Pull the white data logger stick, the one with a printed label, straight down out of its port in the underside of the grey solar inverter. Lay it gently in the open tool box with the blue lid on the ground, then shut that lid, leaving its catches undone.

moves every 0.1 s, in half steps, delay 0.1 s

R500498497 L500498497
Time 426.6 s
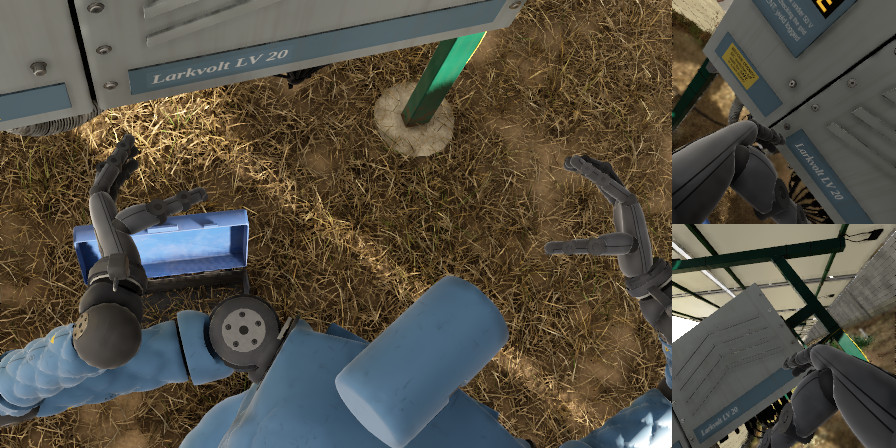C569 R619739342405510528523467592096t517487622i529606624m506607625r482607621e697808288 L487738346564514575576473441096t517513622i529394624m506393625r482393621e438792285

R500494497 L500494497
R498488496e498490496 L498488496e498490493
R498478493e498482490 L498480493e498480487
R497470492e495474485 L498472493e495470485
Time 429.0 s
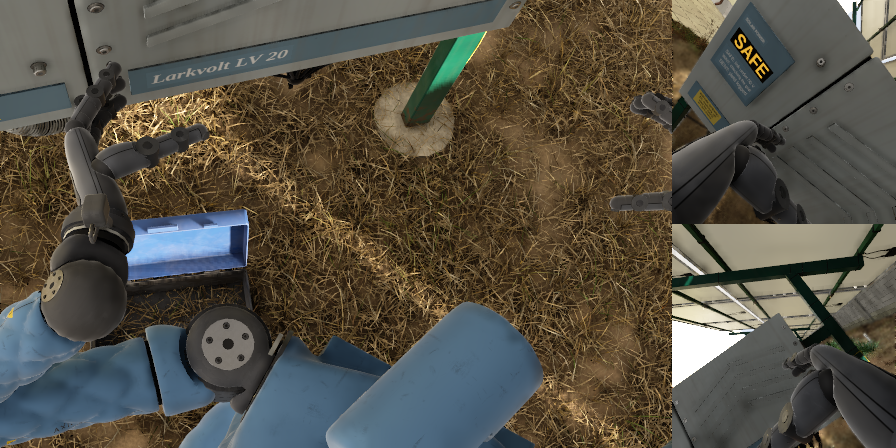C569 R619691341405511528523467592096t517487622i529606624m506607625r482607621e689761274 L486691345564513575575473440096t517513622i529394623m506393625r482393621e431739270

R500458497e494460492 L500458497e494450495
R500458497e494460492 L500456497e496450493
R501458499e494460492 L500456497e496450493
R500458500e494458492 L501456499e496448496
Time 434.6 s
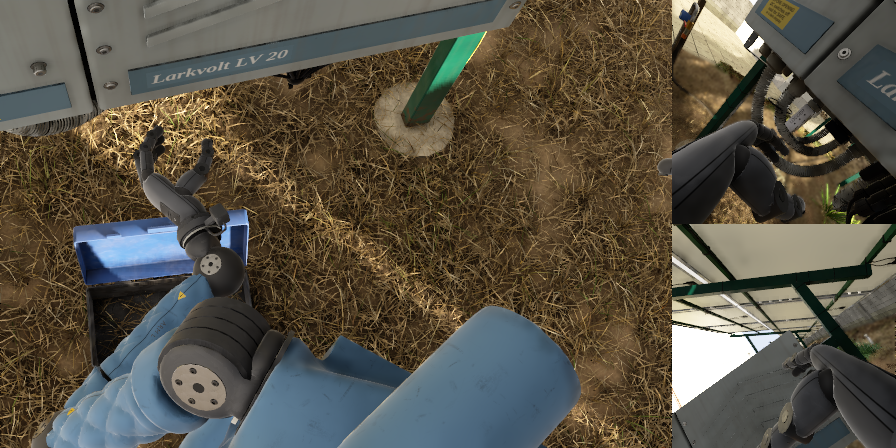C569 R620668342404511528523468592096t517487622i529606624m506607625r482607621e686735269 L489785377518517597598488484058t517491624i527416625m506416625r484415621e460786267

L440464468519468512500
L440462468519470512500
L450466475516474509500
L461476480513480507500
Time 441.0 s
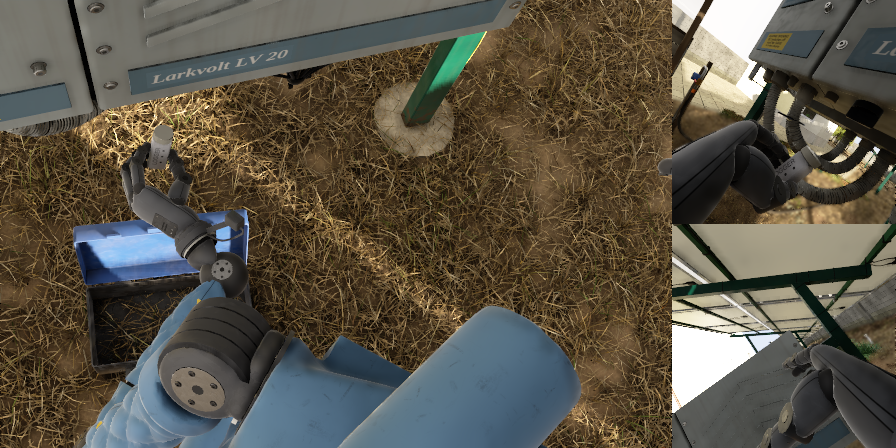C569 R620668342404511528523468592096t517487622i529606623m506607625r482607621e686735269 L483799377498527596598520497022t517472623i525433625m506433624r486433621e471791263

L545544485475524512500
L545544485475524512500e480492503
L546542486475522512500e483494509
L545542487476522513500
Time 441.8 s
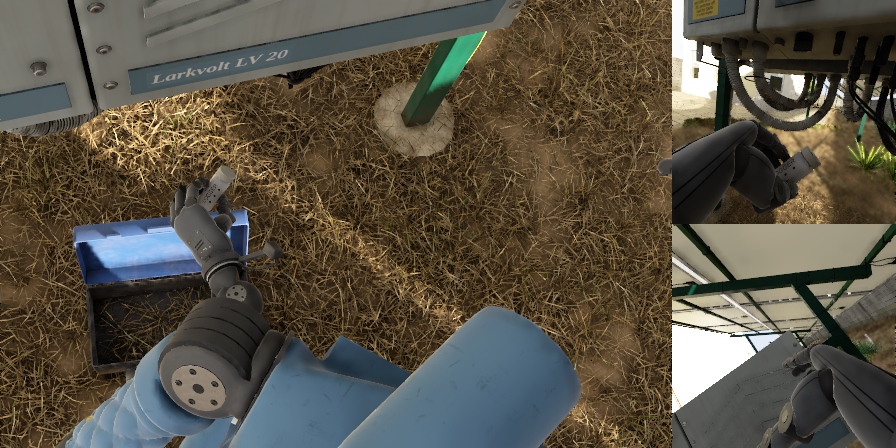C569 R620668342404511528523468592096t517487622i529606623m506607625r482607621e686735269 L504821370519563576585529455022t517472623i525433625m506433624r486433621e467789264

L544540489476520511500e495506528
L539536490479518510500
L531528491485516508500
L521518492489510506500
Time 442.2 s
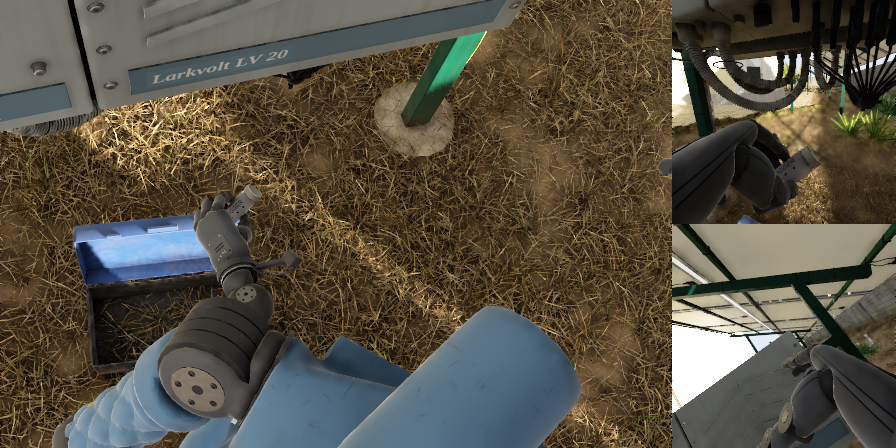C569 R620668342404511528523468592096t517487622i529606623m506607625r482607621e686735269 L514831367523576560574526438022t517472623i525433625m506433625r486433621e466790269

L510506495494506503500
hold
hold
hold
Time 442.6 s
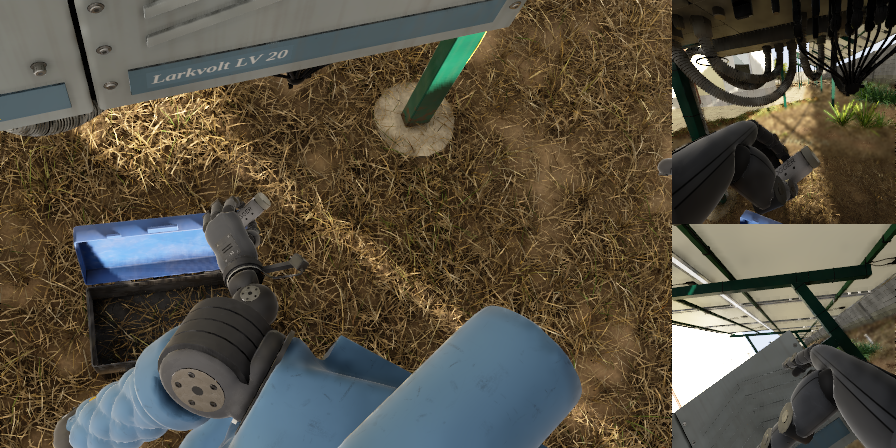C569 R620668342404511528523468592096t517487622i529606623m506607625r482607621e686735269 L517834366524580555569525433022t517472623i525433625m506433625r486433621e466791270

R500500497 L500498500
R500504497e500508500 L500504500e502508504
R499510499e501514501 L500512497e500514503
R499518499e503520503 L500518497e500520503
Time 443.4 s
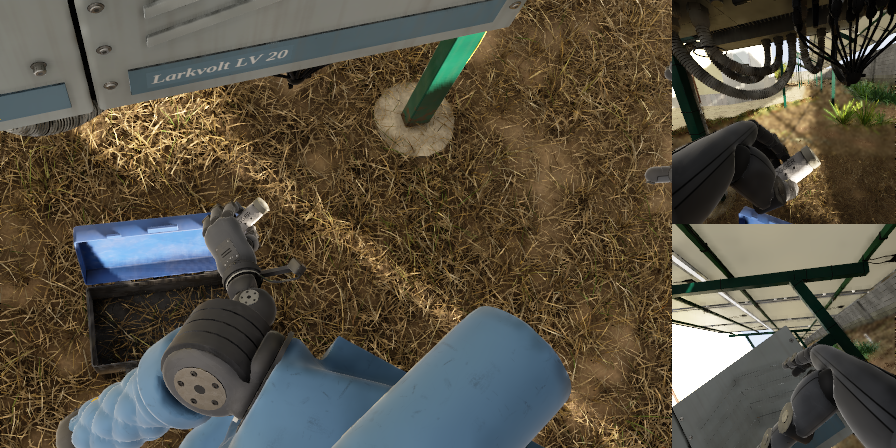C569 R620676343404511528523468592096t517487622i529606624m506607625r482607621e687741269 L517842366524580555569525433022t517472623i525433625m506433625r486433621e466796270

R499546499e506548505 L499546499e503540503
R499550499e506552503 L500550497500500500500e506540503
R499546499e506548503 L500548497e506540503
R500538497e506542505 L500540497e503538503
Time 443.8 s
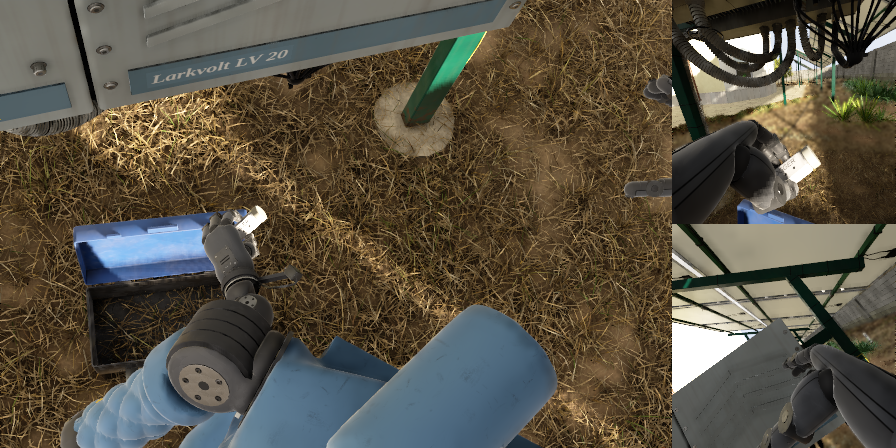C569 R620687343404511528523468592096t517487622i529606624m506607625r482607621e689752270 L517853366524580554570525432022t517472623i525433625m506433625r486433621e466805271

R500536497e506542508 L499536499e502538504
R499540499e506544508 L499538499e502538504
R499542499e506544508 L499540499e502538504
R500540497e506544508 L499540499e503538503
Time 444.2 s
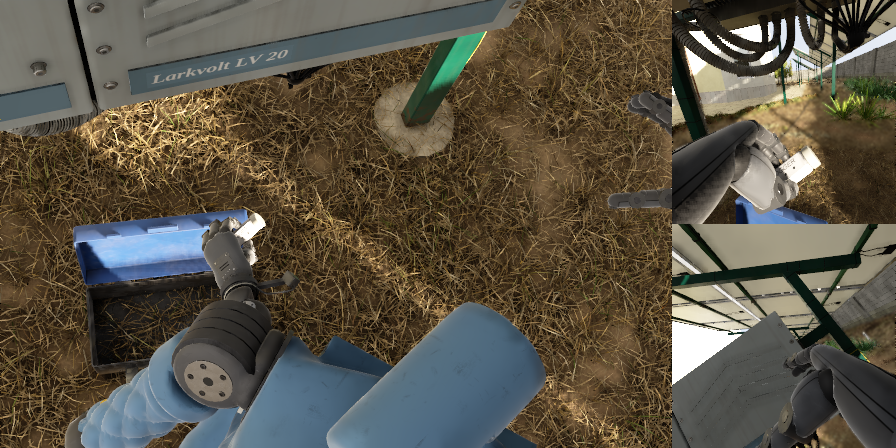C569 R620697343404511528523468592096t517487622i529606623m506607625r482607621e690761271 L517862366524580554570524433022t517472623i525433625m506433625r486433621e466813271

R500536497e507542510 L499538499e502538504
R499542499e507544510 L500542497e503538506
R499542499e507544510 L500542497e503538506
R499540499499500501500e507544510 L500542497e504538504
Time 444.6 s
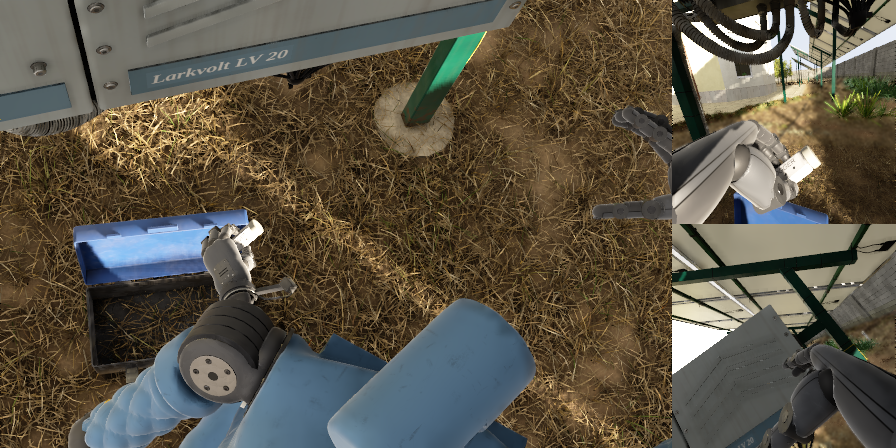C569 R620706344405511528523468592096t517487622i529606624m506607625r482607621e692771273 L517872366524580554570525432022t517472623i525433625m506433625r486433621e466821271

R497538497e507542513 L499538499500500500500e504536504
R500540497e507544510 L500540500e503536506
R500540497e507544510 L500538500e503536506
R499538499e507542513 L499536499e502534504
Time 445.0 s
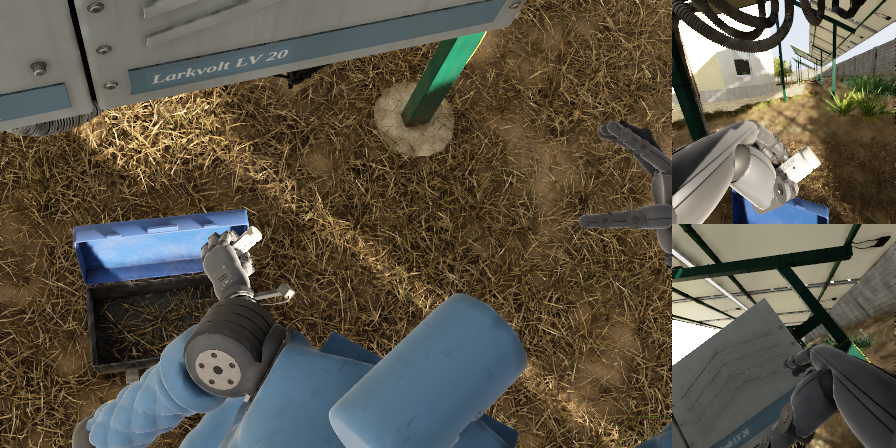C569 R620716344404510528523469592096t517487622i529606623m506607625r482607621e694780275 L517881366524581554570524432022t517472623i525433625m506433625r486433621e467829272

R499536499e507540513 L499536499e502534504
R499538499e509544511 L499540499e503534506
R498538496e507544513 L499540499e503534506
R500536497e509542514 L500538497e503534506
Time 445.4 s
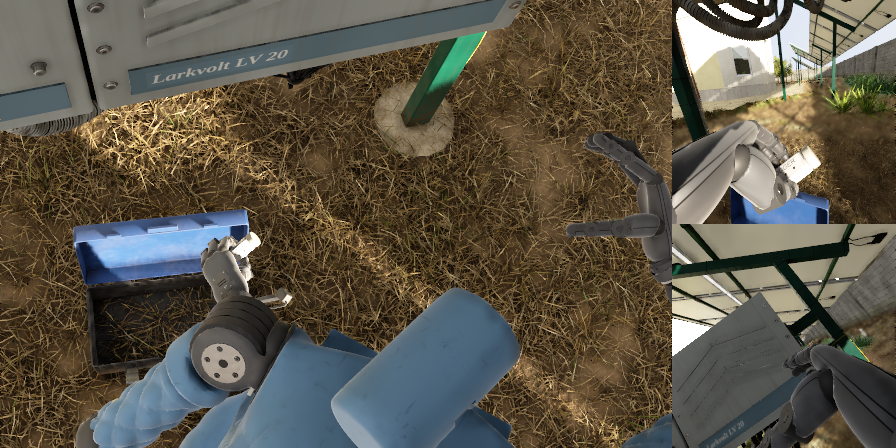C569 R620725344404510528523469592096t517487622i529606623m506607625r482607621e696790277 L517890366524581554570524432022t517472623i525433625m506433625r486433621e467836272

R499540499e509544514 L500538497e503534506
R499542499e509546514 L499540499e504534504
R499538499e509542514 L500538500e503534506
R498538496e509542514 L500538500e504534507
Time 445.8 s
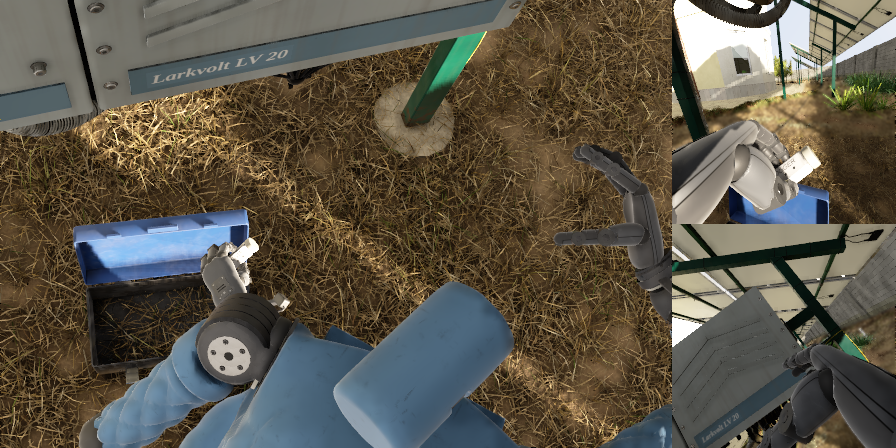C569 R620734344404510528523469592096t517487622i529606623m506607625r482607621e698799280 L517899366524580554570525433022t517472623i525433625m506433625r486433621e467843273

R498540496e509544514 L499540499499500501500e503532506
R499540499e509544514 L499540499e504532504
R499534499e509538517 L499536499e503530506
R498536496e509540517 L500538497e503530506
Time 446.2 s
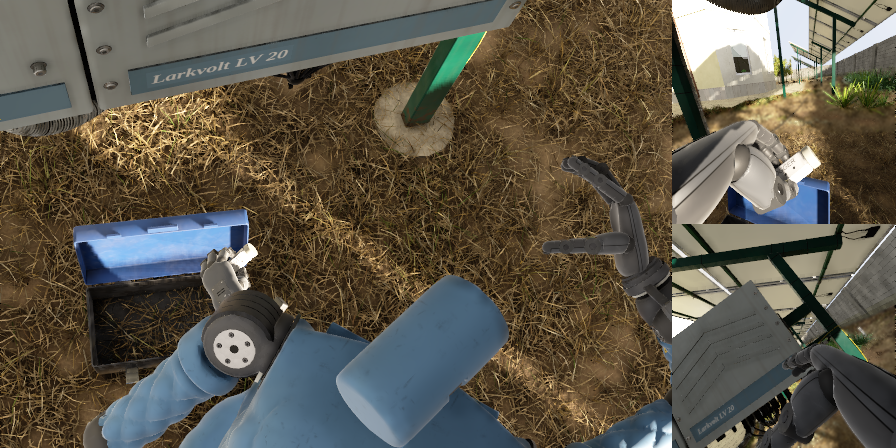C569 R620743344404510528523469592096t517487622i529606623m506607625r482607621e700808283 L517909366524581554569524432022t517472623i525433625m506433625r486433621e468850274

R498538496e509542517 L500538497e503530506
R497538497e509542517 L500538500e504530507
R497536497e509540517 L500536500e504530507
R498536496e509540517 L499536499501500499500e504528507
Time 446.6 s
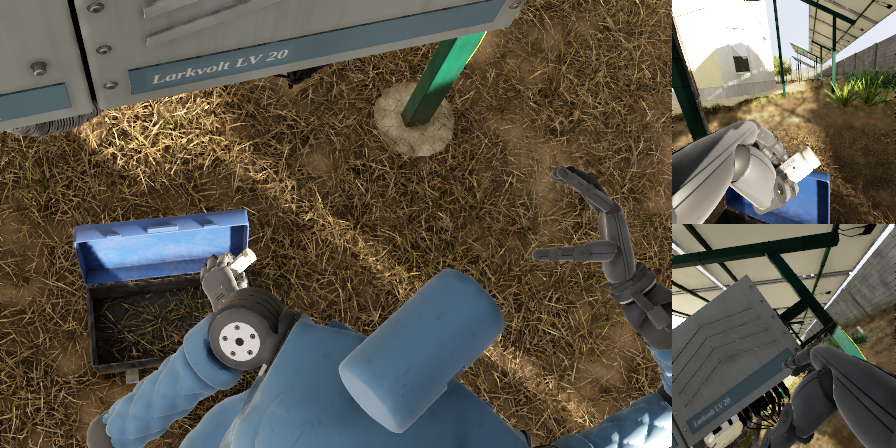C569 R620752344404510528523469592096t517487622i529606623m506607625r482607621e702817287 L517917366524581554569524432022t517472623i525433625m506433625r486433621e469856275

R500536497e509540517 L499536499e503528506
R497536497e509540517 L500536500e504530507
R497534497e509538517 L500536500e504530507
R497532494e509536520 L499534499e504528507
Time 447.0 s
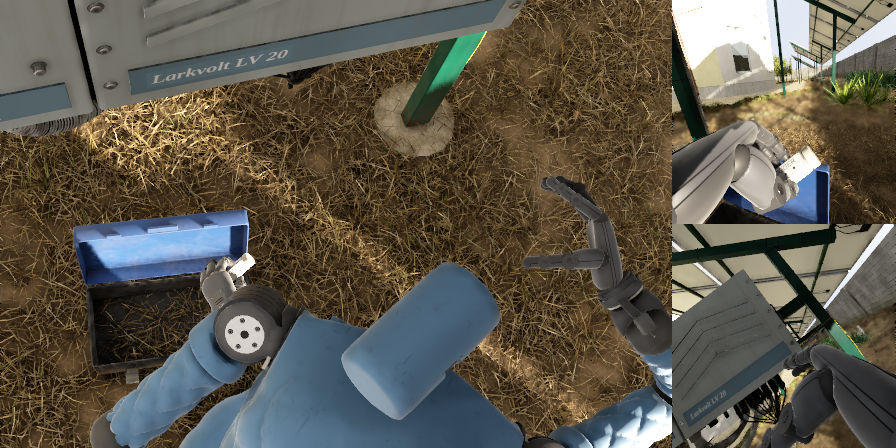C569 R620761343404510528523469592096t517487622i529606623m506607625r482607621e705825290 L517926366524581554570524432022t517472623i525433625m506433625r486433621e469862276

R497530494501500499500e509534522 L499530499e502526507
R498522496e508528521 L500522500e502522507
R497514494e506520514 L500516500e503516506
R496508493e503514506 L500510497e503512503
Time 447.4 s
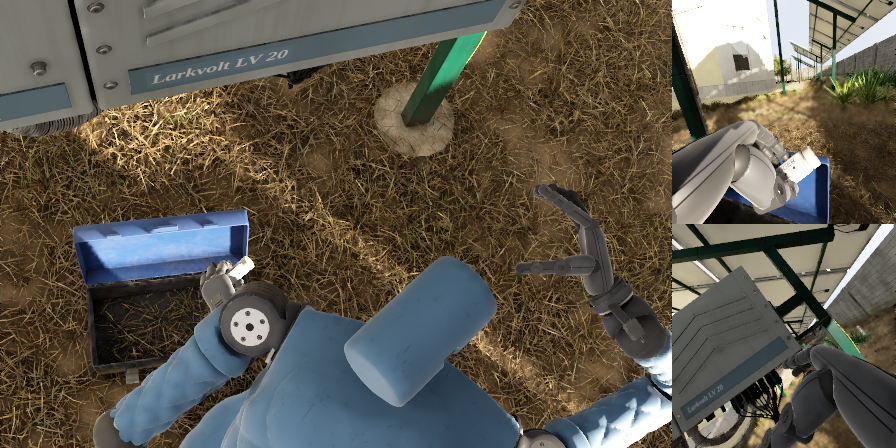C569 R620767343405510528523468592096t517487622i529606623m506607625r482607621e707831295 L517932366524581554570524432022t517472623i525433625m506433625r486433621e470867277

R497504494e501512501 L500504497501500499500e503508503
Le500504503
hold
hold
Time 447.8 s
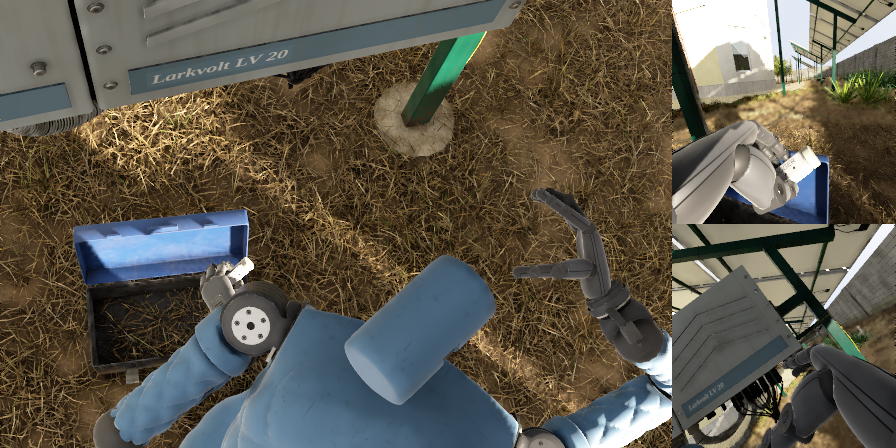C569 R620768342405511528523468592096t517487622i529606623m506607625r482607621e707832296 L517933366525580554570524433022t517472623i525433625m506433625r486433621e470868277

hold
L499516499496504504500
L499536499492510509500
L497556497486514515500
L497568497484518517500e495524537
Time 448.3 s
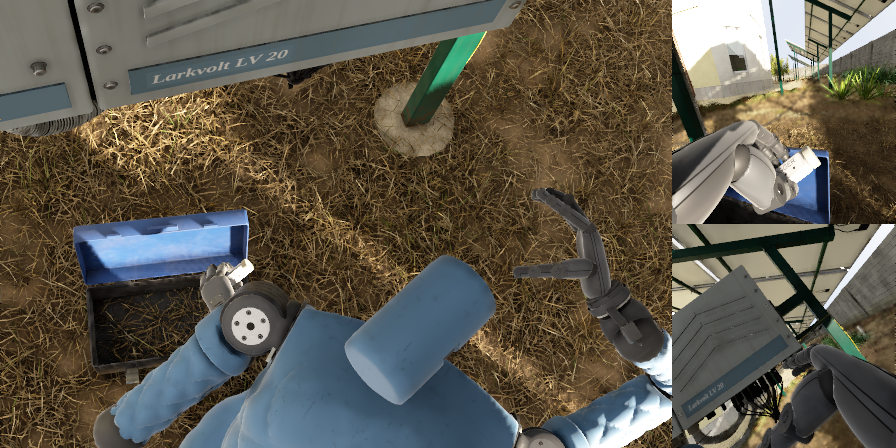C569 R620768342405511528523468592096t517487622i529606623m506607625r482607621e707832296 L517937366524583551566525429022t517472623i525433625m506433625r486433621e469869279

L497576497482520519500e491526547
L496578499481522520500e497528544
L497580497479522522500e502528538
L496580496479522519500e505530544
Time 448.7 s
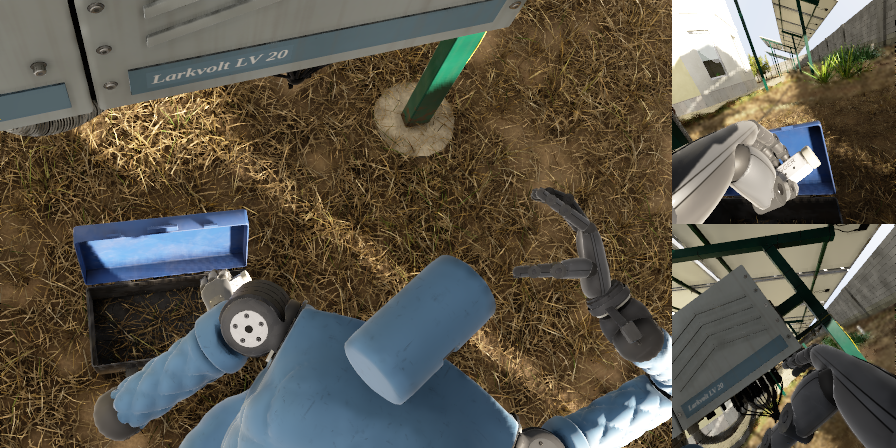C569 R620768342405511528523468592096t517487622i529606623m506607625r482607621e707832296 L516955365518591536551523417022t517472623i525433625m506433625r486434621e469874287

L497580497479522519500e507530545
L497578497481522520500e513532545
L498574496481520520500e517532543
L498568496481518518500
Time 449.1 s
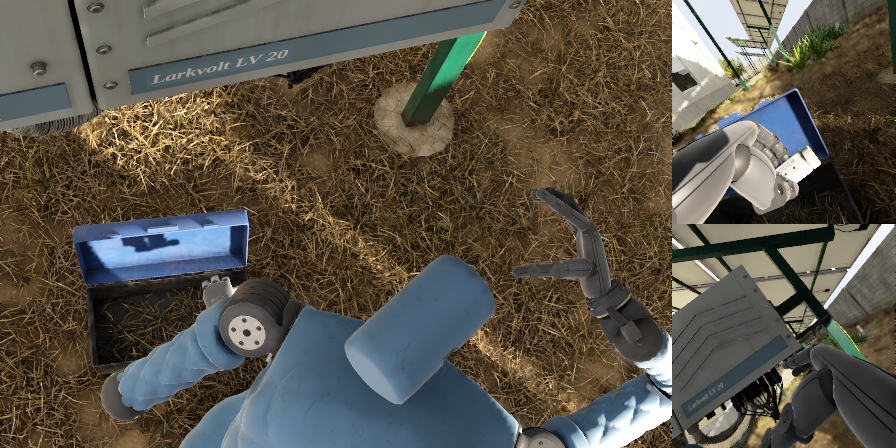C569 R620768342405511528523468592096t517487622i529606623m506607625r482607621e707832296 L515973364507598520533517407022t517472623i525433625m506433625r486434621e471881296

L500552497486514512500
L499534499492510509500
L500516497
hold
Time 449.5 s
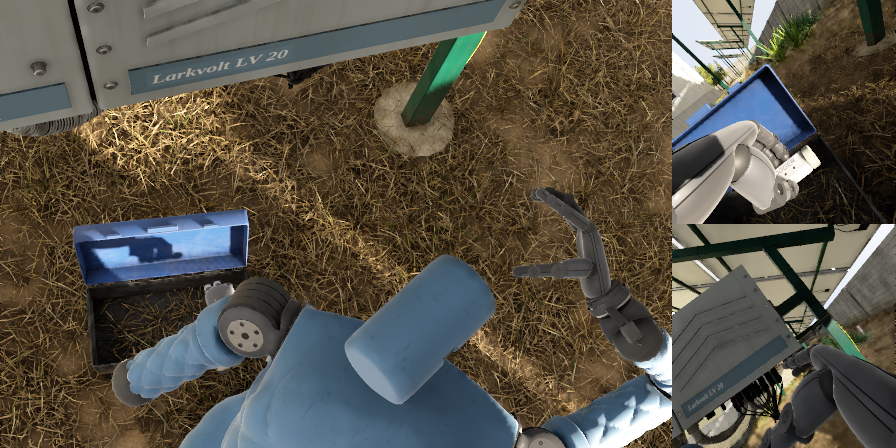C569 R620768342405511528523468592096t517487622i529606623m506607625r482607621e707832296 L515986363498600509521510403022t517472623i525433625m506433625r486434621e474886302

hold
hold
L498518496494500500500
L501542490490502499500
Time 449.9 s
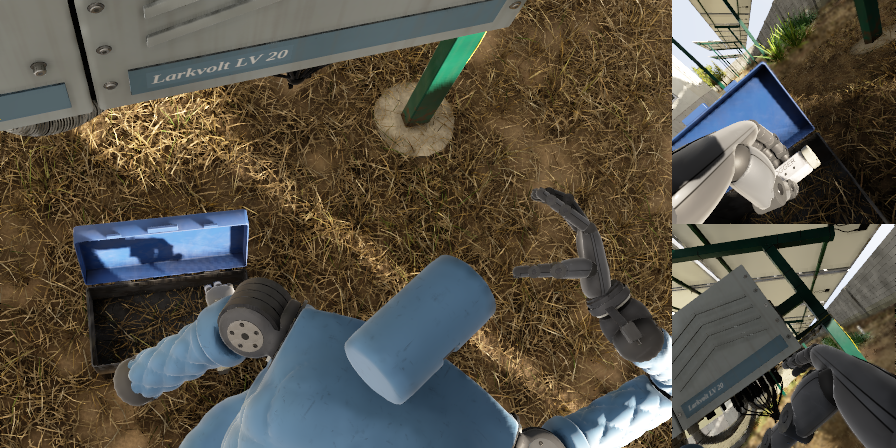C569 R620768342405511528523468592096t517487622i529606623m506607625r482607621e707832296 L515987363498600509521509403022t517472623i525433625m506433625r486434621e474886302

R499498499 L502562486486502498500
L502576480482502496500e532528530
L502580480482504496500e538530536
L502578483482504496500
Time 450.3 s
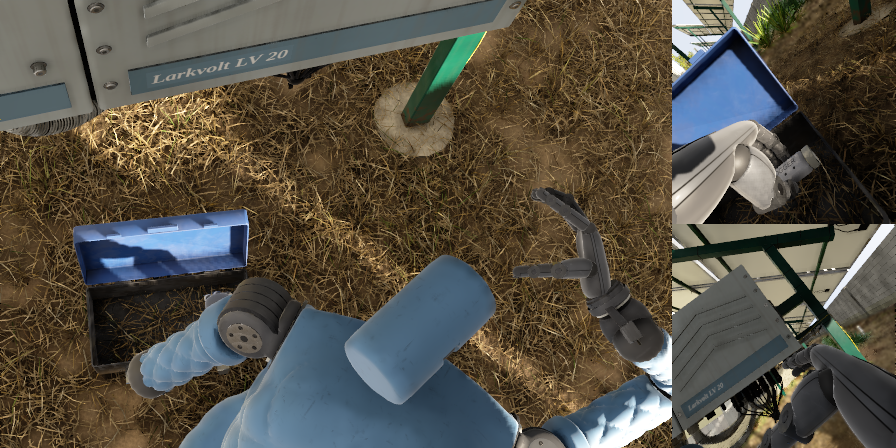C569 R620768342405511528523468592096t517487622i529606623m506607625r482607621e707832296 L515999359500600496519497402022t517472623i525433625m506433625r486434621e480891306

L504574484483502495500
L502568486484502496500
L501564487486502498500
L500558492487502499500
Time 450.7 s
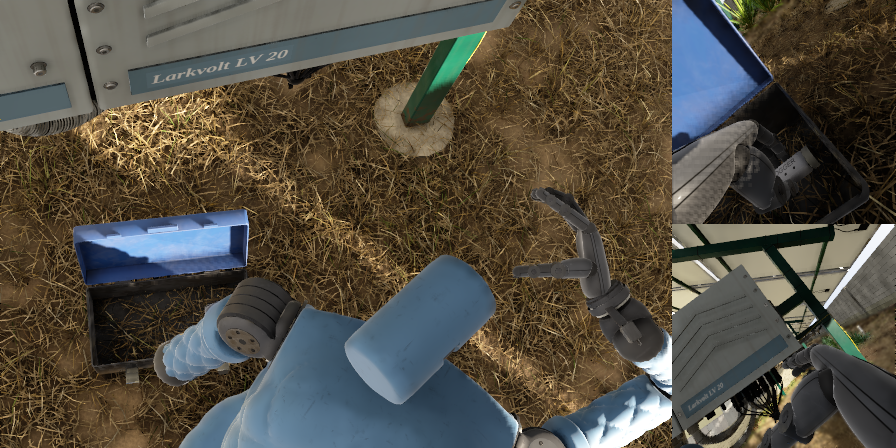C569 R620768342405511528523468592096t517487622i529606623m506607625r482607621e707832296 L516999355503599484516484403022t517472623i525433625m506433625r486434621e491898313

L500544492490502499500
L500532494
L498524496497500500500t507456477r500508497
L500518497496500499500
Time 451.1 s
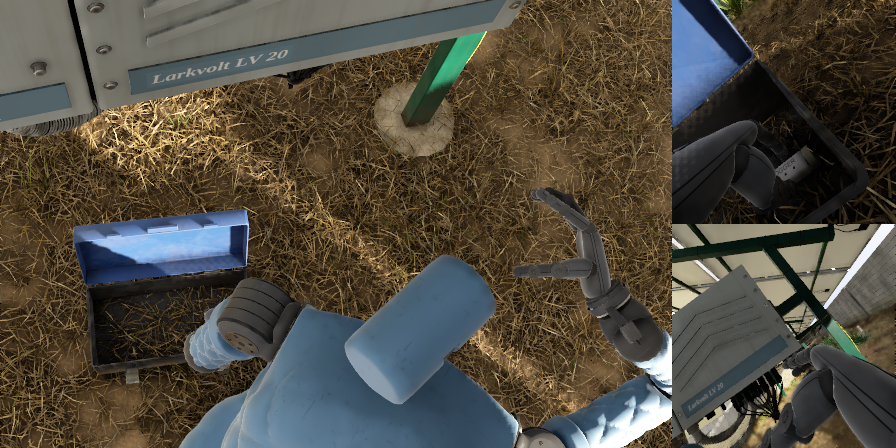C569 R620768342405511528523468592096t517487622i529606623m506607625r482607621e707832296 L516999353503597478515478404022t517472623i525433625m506433625r486434621e505902320

L500508497497500500500
hold
hold
Lt504465486i498521493m500511496r500505498
Lt501487497i499507498m500504499r500502500
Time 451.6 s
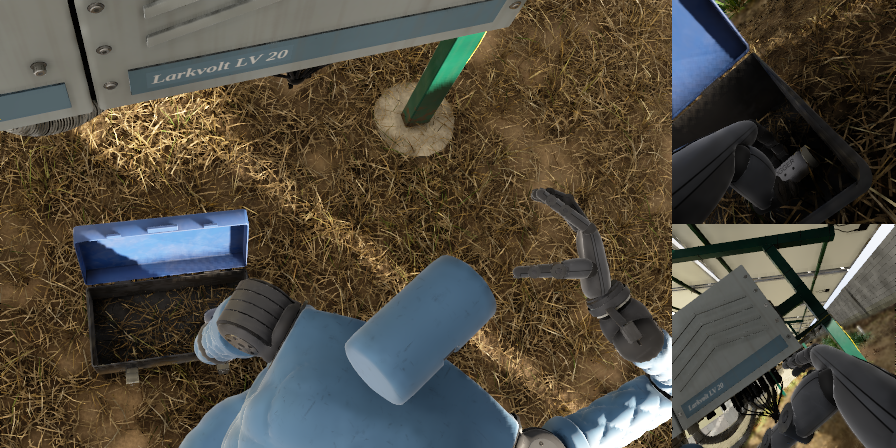C569 R620768342405511528523468592096t517487622i529606623m506607625r482607621e707832296 L516999353504597477515476404022t517473623i525434624m506434625r486434621e511903325

Lt500501500i500499500m500499500r500499500
Li500498500r500498500
Lt500500499i500497500m500498500r500497500
Lt500500499i500496500m500497500r500497500
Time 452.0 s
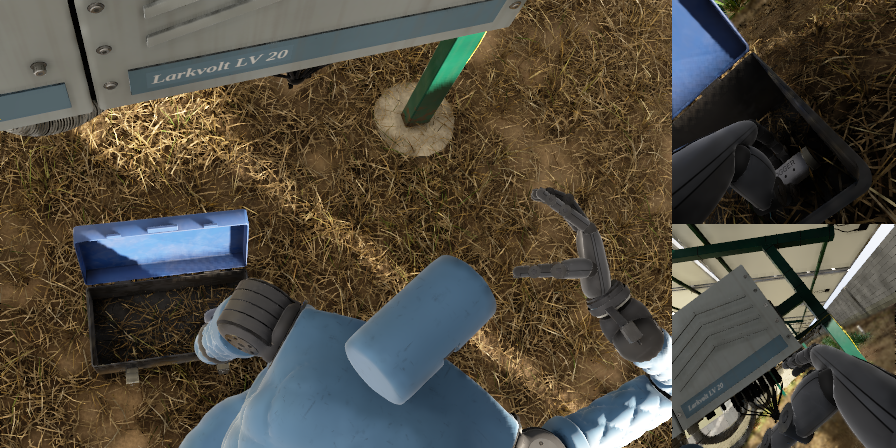C569 R620768342405511528523468592096t517487622i529606623m506607625r482607621e707832296 L516999353504597477515476404027t517476624i525434624m506433625r486433621e511903325

L500498497t500505500i501493501m500494500r500495500
Lt500510500i501485501m500487500r499490500
Lt500515500i502477501m500480500r499485500
Lt500510500i502475500m500479500r499490500
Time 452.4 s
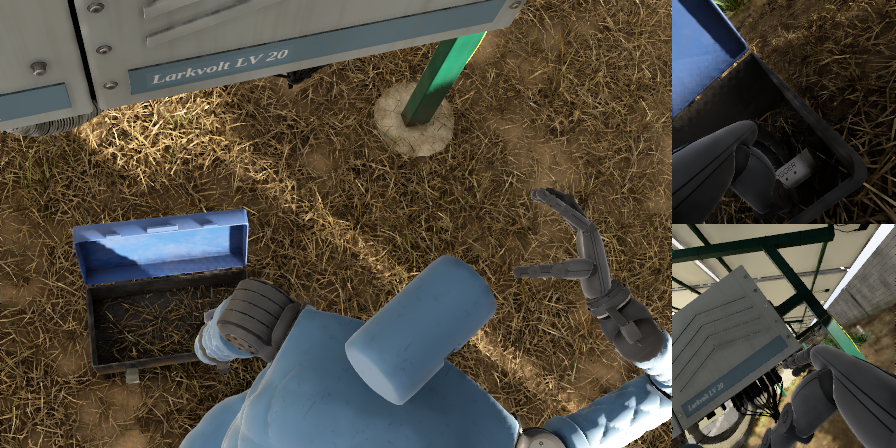C569 R620768342405510528523468592096t517487622i529606623m506607625r482607621e707832296 L516999353503597477515476404038t517483623i526431623m506427623r485425621e512903325

Lt500504500i503473500m500481500
Li503473499m500483501
Li503473499
Li503472499m500487502
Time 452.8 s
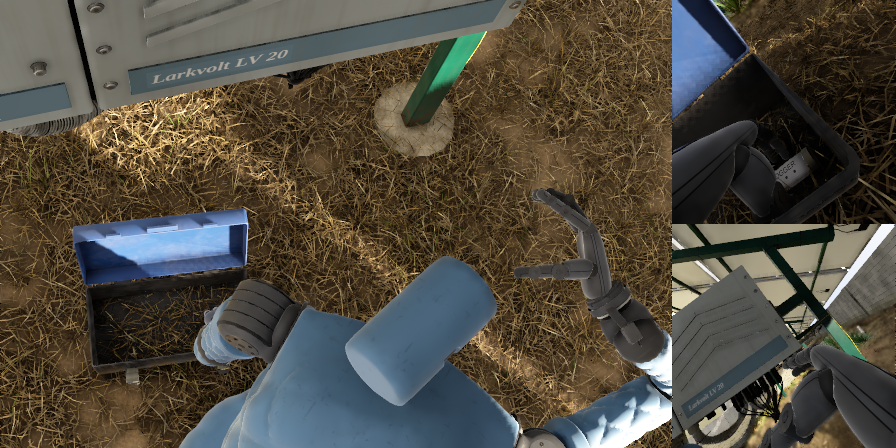C569 R620768342405510528523468592096t517487622i529606623m506607625r482607621e707832296 L516999352503597477515477404054t517489623i526423623m506415622r484417621e511903324

Li503472499m500488503
L500500503i503472498m500489503
Li503471497m500490503
L500500503i503473497
